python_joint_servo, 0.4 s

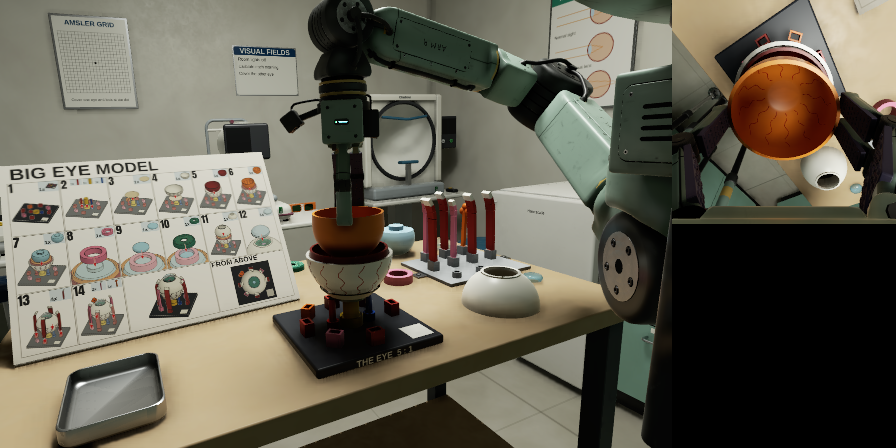R joints 24 118 -62 112 -53 102 29, 498 250 184, 1 0 -100, 94 -35 0, 99. Torso joints 581. Base. Camera -59 412 282, 95 -25 -20, -26 -96 -4
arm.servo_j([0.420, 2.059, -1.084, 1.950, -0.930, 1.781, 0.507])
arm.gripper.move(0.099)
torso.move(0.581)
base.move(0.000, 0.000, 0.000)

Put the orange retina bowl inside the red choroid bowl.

arm.servo_j([0.428, 2.023, -1.137, 2.024, -0.981, 1.721, 0.525])
arm.gripper.move(0.090)
